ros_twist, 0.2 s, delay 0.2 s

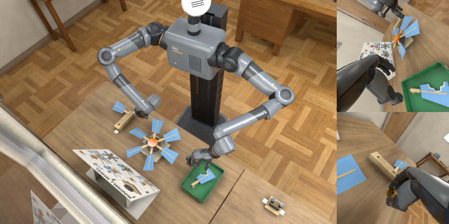R 373 -200 65, 0 1 -100, 5 -100 -1, 22, tips 17 28 123, 25 66 125, 6 66 125, -13 41 58. L 528 275 170, 40 4 -92, -17 99 -3, 63, tips 16 -7 123, 27 -86 125, 6 -86 125, -13 -40 67. Base. Camera 948 499 1397, -42 -36 -83, -52 85 -10

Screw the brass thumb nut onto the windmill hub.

right_twist: {linear: {x: 0.062, y: 0.077, z: 0.129}, angular: {x: 0.02, y: -0.01, z: 0.20}}
right_gripper: {position: 0.007}
right_thumb: {thumb_x: 0.000, thumb_y: 0.000, thumb_z: 0.000}
right_index: {index_x: 0.000, index_y: 0.000, index_z: 0.000}
right_middle: {middle_x: 0.000, middle_y: 0.000, middle_z: 0.000}
right_ring: {ring_x: 0.000, ring_y: 0.000, ring_z: 0.000}
left_twist: {linear: {x: 0.000, y: 0.000, z: 0.000}, angular: {x: 0.00, y: 0.00, z: 0.00}}
left_gripper: {position: 0.063}
left_thumb: {thumb_x: 0.000, thumb_y: 0.000, thumb_z: 0.000}
left_index: {index_x: 0.000, index_y: 0.000, index_z: 0.000}
left_middle: {middle_x: 0.000, middle_y: 0.000, middle_z: 0.000}
left_ring: {ring_x: 0.000, ring_y: 0.000, ring_z: 0.000}
cmd_vel: {linear: {x: 0.000, y: 0.000}, angular: {z: 0.00}}
